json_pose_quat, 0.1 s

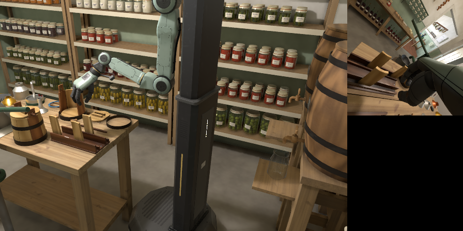R 466 240 209, 26 2 -96, 21 98 8, 25, tips 20 34 149, 31 78 150, 8 79 149, -13 48 79. Base. Camera -713 1124 837, 49 -75 -45, -83 -56 3
{"arm": {"position": [0.466, 0.240, 0.209], "rotation": [0.130, 0.108, 0.985, 0.027], "gripper": 0.025, "thumb": [0.020, 0.034, 0.149], "index": [0.031, 0.078, 0.150], "middle": [0.008, 0.079, 0.149], "ring": [-0.013, 0.048, 0.079]}, "base": [0.000, 0.000, 0.000]}

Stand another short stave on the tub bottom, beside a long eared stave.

{"arm": {"position": [0.442, 0.255, 0.203], "rotation": [0.128, 0.034, 0.991, 0.031], "ring": [-0.013, 0.049, 0.079]}}
